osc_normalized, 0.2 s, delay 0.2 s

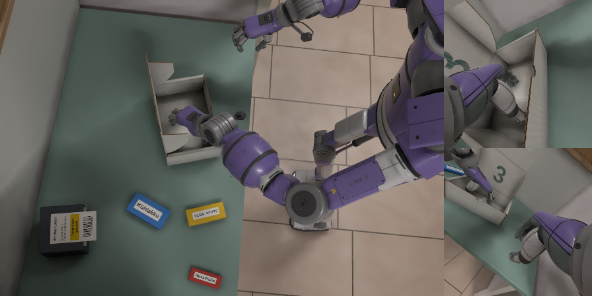R 392 -186 114, 15 4 -99, 97 17 16, 37, tips 15 21 124, 21 72 125, 4 73 125, -13 74 122. L 535 45 17, 4 4 -100, -76 66 0, 86, tips 15 4 125, 21 -97 126, 5 -96 125, -13 -97 121. Base. Camera 482 586 1354, -3 -35 -94, -100 -8 6

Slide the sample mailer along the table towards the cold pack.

[0.001, 0.000, 0.005, -0.003, -0.005, 0.005, 0.23, 0.000, 0.000, 0.000, 0.000, 0.000, 0.000, 0.000, 0.000, 0.000, 0.000, 0.000, 0.000, 0.042, 0.000, 0.060, 0.000, 0.000, 0.000, -0.84, 0.000, 0.000, 0.000, -0.002, -0.001, -0.006, -0.004, -0.006, 0.001, 0.000, 0.000, 0.000, 0.000, 0.000, 0.000]
